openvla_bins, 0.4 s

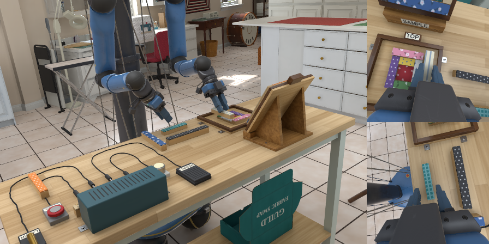R -76 -20 1463, 50 64 59, 58 26 -77, 41. L 175 -58 1505, 40 90 -16, -81 27 -52, 23. Camera 585, -8 -93 -36

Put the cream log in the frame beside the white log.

142 138 142 126 127 129 111 129 142 132 128 128 128 3
